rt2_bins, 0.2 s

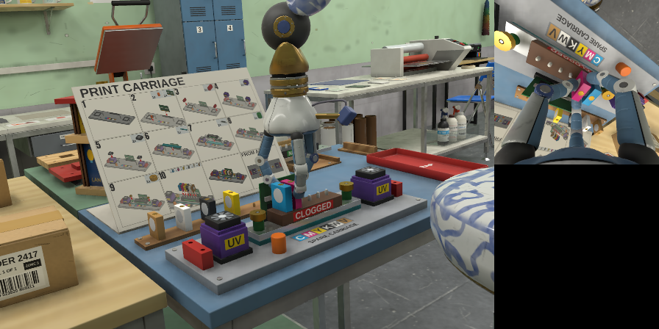R 396 211 72, 0 0 -100, -1 100 0, 24, tips 0 -6 146, 23 13 146, -25 14 146. Base. Camera -181 703 304, 80 -55 -24, -59 -81 -8

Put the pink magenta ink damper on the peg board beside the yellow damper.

0 128 128 128 128 128 128 244 128 138 121 115 120 118 142 120 118 128 128 128
